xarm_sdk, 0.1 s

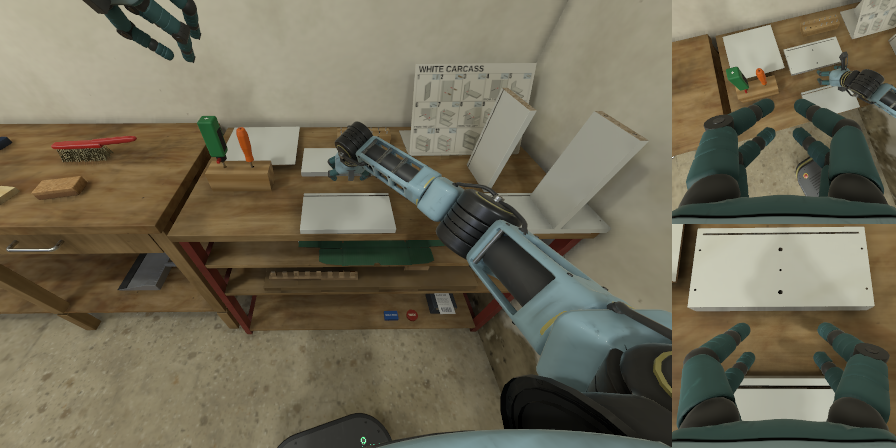R 741 -234 68, 58 -15 -80, -25 -97 0, 70, tips 19 -43 131, 19 43 131, -19 43 131, -19 -43 131. L 627 79 445, 52 -31 -79, -52 -86 0, 20, tips 19 18 131, 19 -18 131, -19 -18 131, -19 18 131. Base. Head -16 48. Camera 131 -22 540, 65 -18 -74, -27 -96 0
right.set_servo_cartesian([741.2, -233.9, 67.6, -179.8, -37.0, -14.8])
right.set_gripper_position(531)
right.move_thumb(18.8, -42.9, 131.4)
right.move_index(18.6, 43.0, 130.8)
right.move_middle(-18.6, 43.0, 131.1)
right.move_ring(-18.6, -42.7, 131.3)
left.set_servo_cartesian([627.5, 79.0, 444.8, -179.9, -37.5, -31.3])
left.set_gripper_position(149)
left.move_thumb(18.6, 18.1, 131.1)
left.move_index(18.6, -17.7, 130.9)
left.move_middle(-18.6, -17.7, 131.1)
left.move_ring(-18.6, 18.3, 131.4)
base.move(0.0, 0.0, 0.0)
head.move(-15.8, 47.6)

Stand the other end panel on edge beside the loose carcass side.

right.set_servo_cartesian([739.0, -233.0, 57.6, -179.8, -37.0, -14.8])
right.set_gripper_position(530)
right.move_thumb(18.8, -43.0, 131.4)
right.move_index(18.6, 43.3, 130.8)
right.move_middle(-18.6, 42.6, 131.1)
right.move_ring(-18.6, -43.1, 131.5)
left.set_servo_cartesian([627.6, 79.0, 444.8, -179.9, -37.5, -31.3])
left.move_thumb(18.6, 17.7, 131.1)
left.move_index(18.6, -17.0, 131.6)
left.move_middle(-18.6, -17.8, 131.1)
left.move_ring(-18.6, 19.1, 131.2)
base.move(-0.1, 0.0, 0.0)
